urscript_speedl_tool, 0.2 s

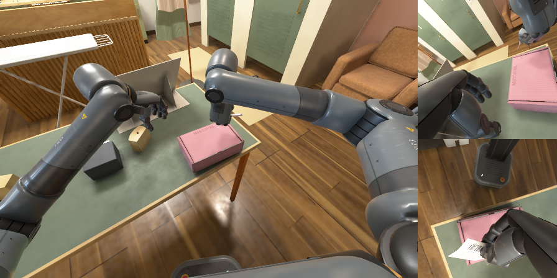R 71 403 464, 26 67 69, -28 74 -61, 0, tips 17 40 122, 24 50 124, 6 49 123, -13 48 121. L -179 385 414, 0 100 3, -41 3 -91, 48, tips 17 -14 123, 26 -78 125, 6 -80 125, -15 -78 121. Base. Head -7 49. Camera 621, 0 76 65, 100 0 0

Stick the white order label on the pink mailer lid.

speedl(in_tool([-0.024, 0.030, 0.000, 0.14, -0.56, -0.48]), a=5) # right
rq_move(255) # right
set_thumb([0.000, 0.000, 0.000]) # right
set_index([0.000, 0.000, 0.000]) # right
set_middle([0.000, 0.000, 0.000]) # right
set_ring([0.000, 0.000, 0.000]) # right
speedl(in_tool([0.069, -0.062, 0.065, -0.19, 0.06, 0.47]), a=5) # left
rq_move(136) # left
set_thumb([-0.005, 0.011, 0.000]) # left
set_index([0.000, -0.010, 0.003]) # left
set_middle([0.000, -0.002, 0.003]) # left
set_ring([0.000, 0.000, 0.000]) # left
set_base([0.000, 0.000, 0.00])
set_head([0.00, 0.00])
